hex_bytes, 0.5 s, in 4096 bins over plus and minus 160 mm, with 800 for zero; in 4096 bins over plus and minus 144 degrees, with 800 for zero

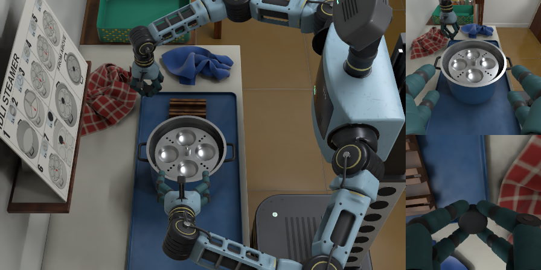R -173 1429 1182, 0 100 0, -99 0 13, 8, tips 19 -12 129, 19 12 129, -19 11 129, -19 -13 130. L -43 1213 711, 0 44 90, 100 0 0, 90, tips 19 53 131, 19 -53 131, -19 -53 131, -19 53 131. Base. Camera 1503, 0 82 57, 100 0 0

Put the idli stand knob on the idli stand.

87C7B327E8007FE73DFFF80081B7F48007C87C98007D47CA8008347CD80080080080080080032A800800800800800800800800800800800800800800800
